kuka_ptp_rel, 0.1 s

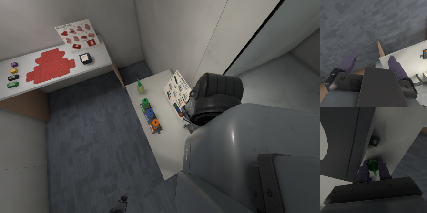R joints 2 17 -127 66 15 -51 48, -139 -123 17, 0 0 -100, -92 39 0, 28. L joints -20 2 -3 122 3 -103 1, 315 235 314, 0 0 -100, 0 -100 0, 94. Torso joints 762. Base. Head -80 66. Camera 170 -58 1071, 7 -40 -91, -98 -18 0

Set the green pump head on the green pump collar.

R: PTP_REL {A1 -0.02, A2 -0.06, A3 0.05, A4 -0.04, A5 -0.04, A6 -0.02, A7 0.00}
R: GRIP(20.2)
